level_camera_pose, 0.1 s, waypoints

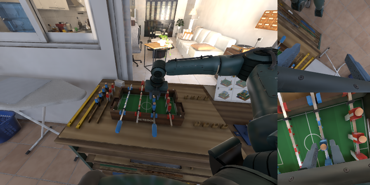R 92 385 450, 3 97 25, 99 0 -12, 30. L -303 88 47, 0 100 0, -93 0 -38, 110. Base. Head -22 38. Camera 482, 0 61 79, 100 0 0
R523596362503597525599500488030 L424522262500600500407500462110 B500500500 E500500

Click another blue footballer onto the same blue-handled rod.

R520587363503597525599500489030 E501500
